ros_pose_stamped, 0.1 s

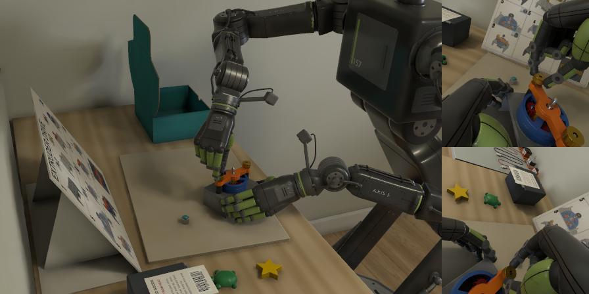R 480 39 912, -1 0 -100, 63 78 -1, 5, tips 15 32 124, 16 61 125, 7 44 64, -9 41 57, -22 41 52. L 423 48 848, 41 -74 -54, -88 -48 -1, 96, tips 17 15 121, 22 -111 120, 5 -111 125, -11 -103 123, -28 -104 103. Base. Camera 826 994 1529, -30 -83 -48, -95 32 5
right_pose: {position: {x: 0.4802, y: 0.0390, z: 0.9121}, orientation: {x: -0.332, y: -0.943, z: 0.003, w: 0.003}}
right_gripper: {position: 0.0053}
right_thumb: {thumb_x: 0.0150, thumb_y: 0.0325, thumb_z: 0.1239}
right_index: {index_x: 0.0160, index_y: 0.0614, index_z: 0.1252}
right_middle: {middle_x: 0.0065, middle_y: 0.0441, middle_z: 0.0640}
right_ring: {ring_x: -0.0095, ring_y: 0.0410, ring_z: 0.0574}
right_little: {little_x: -0.0216, little_y: 0.0412, little_z: 0.0521}
left_pose: {position: {x: 0.4226, y: 0.0482, z: 0.8483}, orientation: {x: 0.753, y: -0.449, z: 0.415, w: 0.244}}
left_gripper: {position: 0.0960}
left_thumb: {thumb_x: 0.0168, thumb_y: 0.0153, thumb_z: 0.1207}
left_index: {index_x: 0.0223, index_y: -0.1112, index_z: 0.1205}
left_middle: {middle_x: 0.0055, middle_y: -0.1107, middle_z: 0.1246}
left_ring: {ring_x: -0.0113, ring_y: -0.1025, ring_z: 0.1227}
left_little: {little_x: -0.0281, little_y: -0.1035, little_z: 0.1027}
base: {forward: 0.0000, left: 0.0000, turn_left: 0.000}

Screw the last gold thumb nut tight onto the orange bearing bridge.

right_pose: {position: {x: 0.4807, y: 0.0397, z: 0.9109}, orientation: {x: -0.502, y: -0.865, z: 0.002, w: 0.004}}
right_gripper: {position: 0.0000}
right_thumb: {thumb_x: 0.0164, thumb_y: 0.0427, thumb_z: 0.1211}
right_index: {index_x: 0.0172, index_y: 0.0515, index_z: 0.1223}
right_middle: {middle_x: 0.0065, middle_y: 0.0451, middle_z: 0.0630}
right_ring: {ring_x: -0.0104, ring_y: 0.0419, ring_z: 0.0564}
right_little: {little_x: -0.0216, little_y: 0.0422, little_z: 0.0511}
left_pose: {position: {x: 0.4231, y: 0.0488, z: 0.8481}, orientation: {x: 0.754, y: -0.446, z: 0.415, w: 0.246}}
left_thumb: {thumb_x: 0.0149, thumb_y: 0.0034, thumb_z: 0.1227}
left_index: {index_x: 0.0194, index_y: -0.0969, index_z: 0.1249}
left_middle: {middle_x: 0.0052, middle_y: -0.0993, middle_z: 0.1258}
left_ring: {ring_x: -0.0104, ring_y: -0.1009, ring_z: 0.1232}
